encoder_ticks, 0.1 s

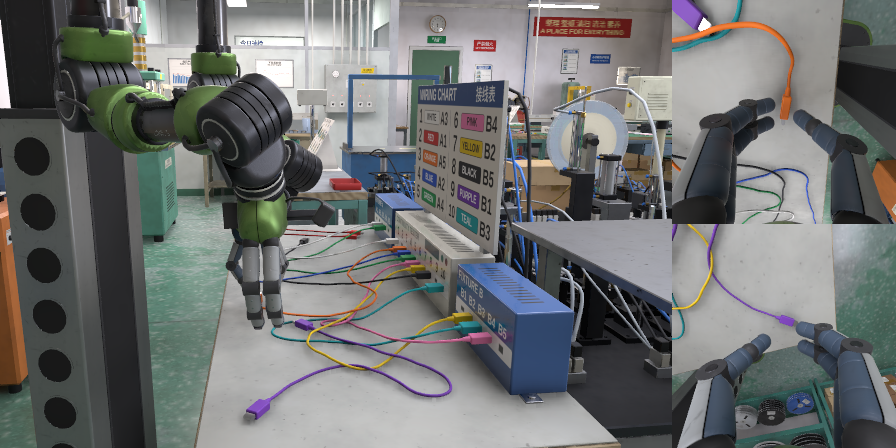R joints 37 -11 104 31 -114 52, 332 -347 132, 7 -5 -100, 11 -99 6, 28, tips 0 -23 145, 12 21 146, -12 22 147. L joints -47 -8 85 30 -104 49, 221 -5 41, 0 1 -100, -100 -4 0, 20, tips 0 19 145, 12 -18 146, -12 -18 146. Torso joints 816. Base. Camera 497 -982 383, -13 97 -22, 99 13 0
2470,1918,3230,2395,748,2644,28,0,-23,145,12,21,146,-12,22,147,1518,1955,3011,2387,870,2607,20,0,19,145,12,-18,146,-12,-18,146,816,0,0,2048

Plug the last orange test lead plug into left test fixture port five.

2470,1917,3230,2395,748,2644,28,0,-23,145,12,21,146,-12,23,147,1515,1974,2961,2373,885,2570,19,0,18,145,12,-18,146,-12,-17,146,816,0,0,2048
